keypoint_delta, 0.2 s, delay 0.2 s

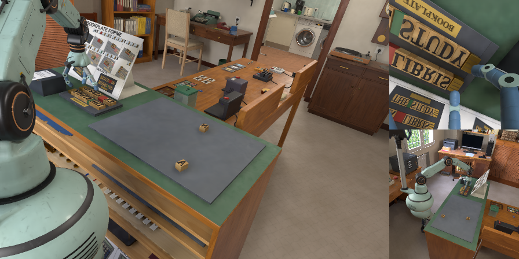R -445 495 1099, 0 100 0, -81 0 58, 104, tips 0 -111 126, 32 20 147, -26 16 147. Base. Camera 1412, 7 51 85, 99 -14 0

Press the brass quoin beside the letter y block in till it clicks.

R500491500497500503504500498t500500500i500499500m500500500
